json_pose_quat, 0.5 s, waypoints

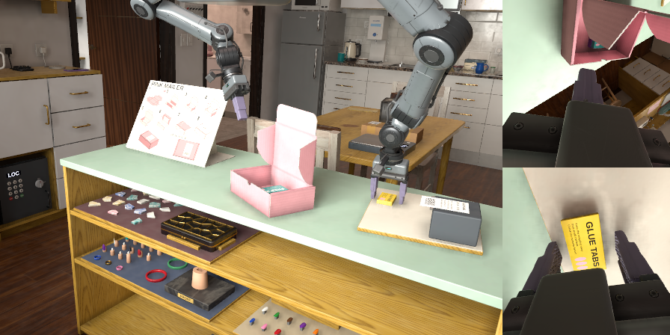R 429 -245 29, 20 7 -98, 33 -94 0, 72. L 209 176 225, -13 -52 -85, -20 -82 53, 0. Base. Camera -761 -889 509, 66 69 -30, 73 -68 4
{"right": {"position": [0.429, -0.245, 0.029], "rotation": [0.019, -0.980, -0.167, -0.104], "gripper": 0.072}, "left": {"position": [0.209, 0.176, 0.225], "rotation": [0.275, 0.954, -0.117, -0.032], "gripper": 0.000}, "base": [0.000, 0.000, 0.000]}

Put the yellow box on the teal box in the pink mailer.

{"right": {"position": [0.429, -0.246, 0.029], "rotation": [0.019, -0.981, -0.164, -0.103], "gripper": 0.033}, "left": {"position": [0.208, 0.176, 0.225]}}
